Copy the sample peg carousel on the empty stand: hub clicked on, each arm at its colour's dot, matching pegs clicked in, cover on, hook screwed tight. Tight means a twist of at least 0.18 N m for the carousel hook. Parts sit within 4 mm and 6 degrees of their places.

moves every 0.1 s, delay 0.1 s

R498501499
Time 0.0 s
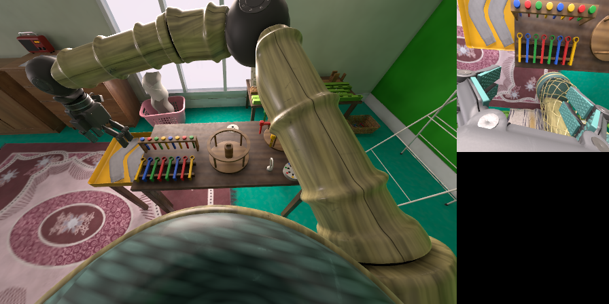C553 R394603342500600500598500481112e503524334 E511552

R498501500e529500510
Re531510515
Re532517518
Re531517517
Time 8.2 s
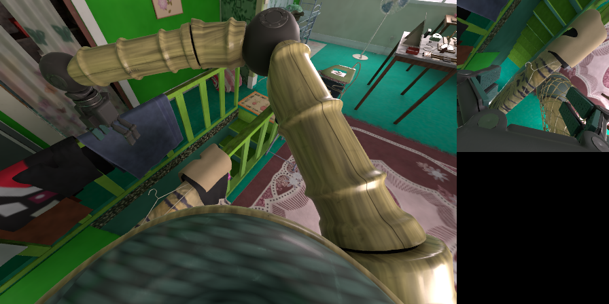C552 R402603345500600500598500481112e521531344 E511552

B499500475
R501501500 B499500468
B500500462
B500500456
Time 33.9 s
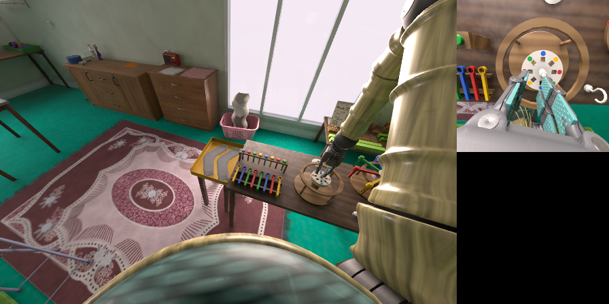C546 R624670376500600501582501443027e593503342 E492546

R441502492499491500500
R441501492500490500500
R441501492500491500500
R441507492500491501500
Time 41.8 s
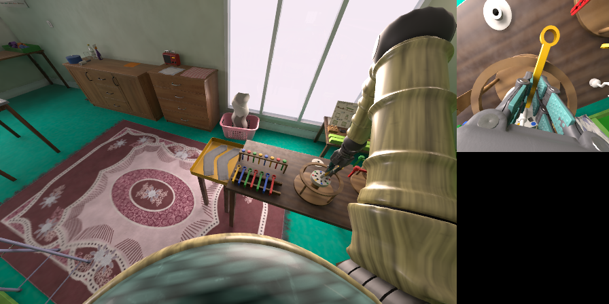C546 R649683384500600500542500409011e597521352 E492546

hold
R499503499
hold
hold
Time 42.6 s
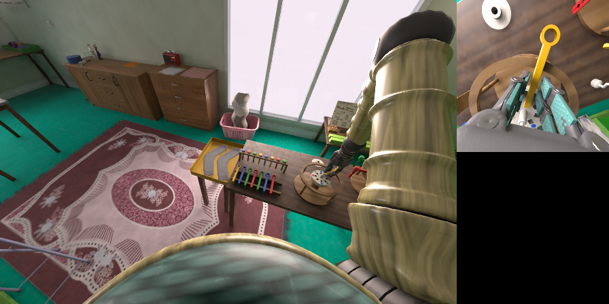C546 R649684384500600500542500409024e598522352 E492546

R500498499
R500490499
R498478499
R493466499500499500500
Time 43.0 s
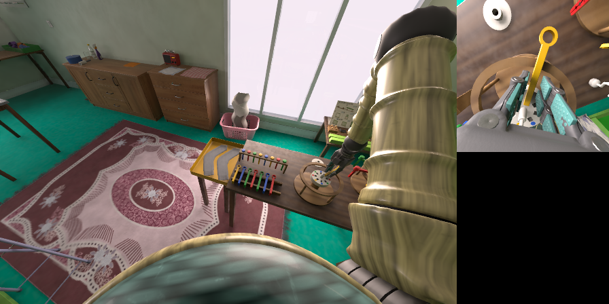C546 R649681384500600500542500409025e597521351 E492546

R478468498500495500504e474469492
R458482495500489499500e471474494
R446495492499485499500
R442501492499484500500
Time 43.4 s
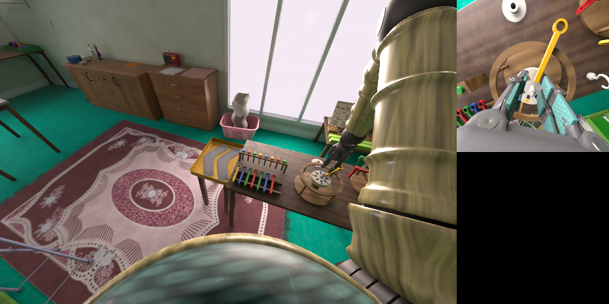C546 R637670383500600501552501415029e589510348 E492546

R442501493500484500500
R442501492500484500500
R440500493499484501500
R439501493499484501500
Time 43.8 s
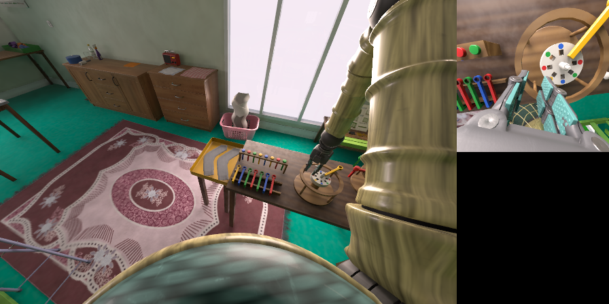C546 R611670379500600501571500430029e579503346 E492546

R441501493500484500500
R442501492500484500500
R442504492500484501500
R443511493500485501500
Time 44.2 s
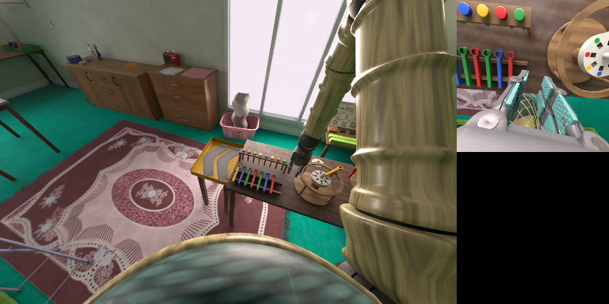C546 R586670376500600500586500450029e566499346 E492546

R451524494499487500500
R464540496499490500500
R478550498500494501500
R491554499
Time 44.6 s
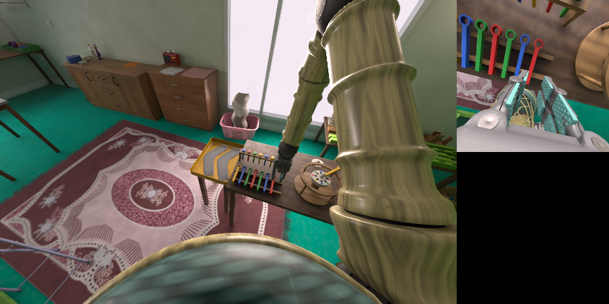C546 R568680374501600500593499465029e557506351 E492546

R499546500
R501532500
R500518500
R500509500
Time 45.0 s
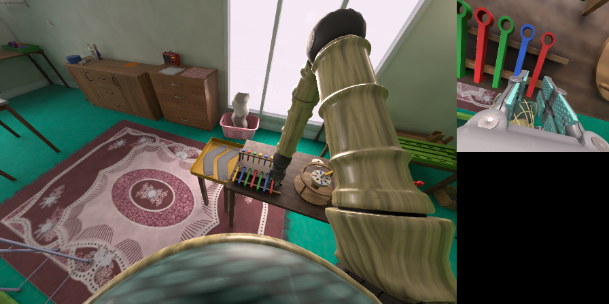C546 R566700374500600500594500466029e561522360 E492546

R500504500
R501502500
hold
hold
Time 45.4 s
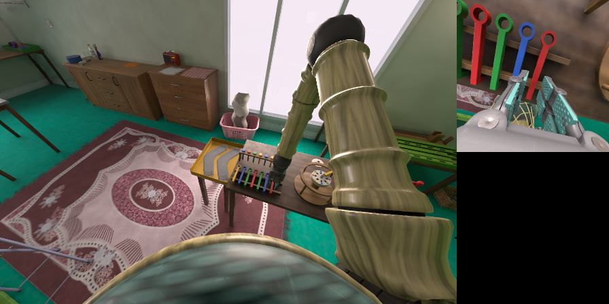C546 R566701374500600500594500466029e562525361 E492546

hold
hold
R500505500500501500500
R501510500
R500512500500501500500
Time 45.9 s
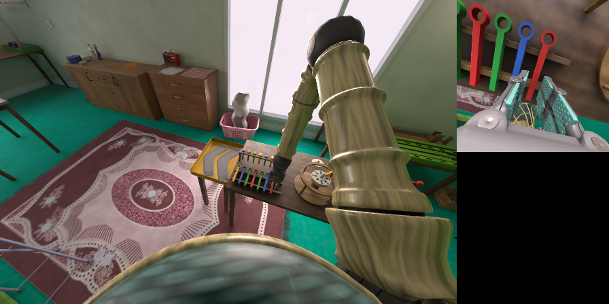C546 R566702374500600500594500465029e563525362 E492546

R500512500
R500511500
R500509500500500500472
R500505500
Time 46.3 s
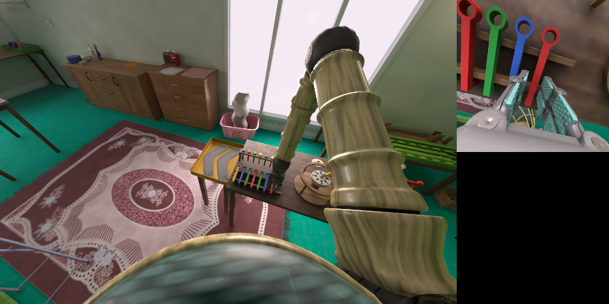C546 R566707374500600500594500465028e564530364 E492546

hold
R500501500
R500500500
R500493500
R500482500
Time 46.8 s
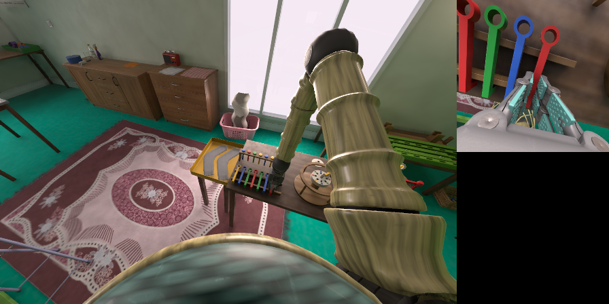C546 R566708374500600500594500465011e564531364 E492546

R500465500
R499451499
R500443499
R504441499500502500500
